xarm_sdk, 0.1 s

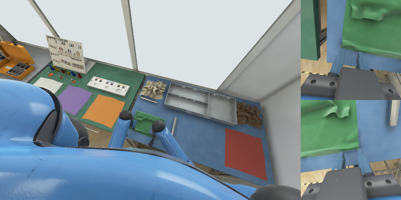R 296 35 51, 0 0 -100, -2 -100 0, 32. L 302 233 51, 1 0 -100, -3 -100 0, 32. Base. Camera 95 20 896, 49 15 -86, 29 -96 0
right.set_servo_cartesian([295.5, 34.8, 51.3, -180.0, -0.2, -1.4])
right.set_gripper_position(290)
left.set_servo_cartesian([302.4, 233.0, 51.4, 180.0, -0.3, -1.4])
left.set_gripper_position(286)
base.move(0.0, 0.0, 0.0)

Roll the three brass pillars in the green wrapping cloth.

right.set_servo_cartesian([291.8, 33.7, 41.0, -180.0, -0.2, -1.4])
left.set_servo_cartesian([300.4, 236.5, 41.1, 180.0, -0.4, -1.4])
base.move(0.0, -0.1, 0.0)
